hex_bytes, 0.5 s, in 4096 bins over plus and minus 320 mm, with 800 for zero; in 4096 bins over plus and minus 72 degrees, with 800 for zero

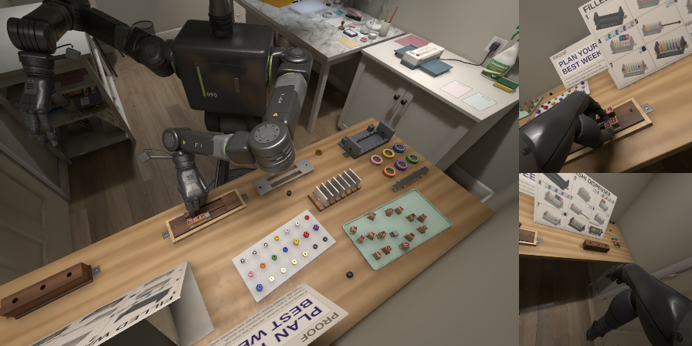R -548 454 493, 0 100 0, -15 0 -99, 96, tips 15 -12 123, 21 106 124, 4 106 125, -13 107 122, -28 104 102. L -215 654 334, -10 95 -28, -51 19 84, 3, tips 16 -34 124, 16 -59 126, 7 -45 63, -10 -43 56, -22 -42 51. Base. Camera 694, 0 81 59, 100 0 0

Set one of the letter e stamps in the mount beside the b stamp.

8008008008008008000008008008008008008008008008008008008008008008008008077FC800800800F1B7F684F8127F67B4819800800800800800800800800800800800800
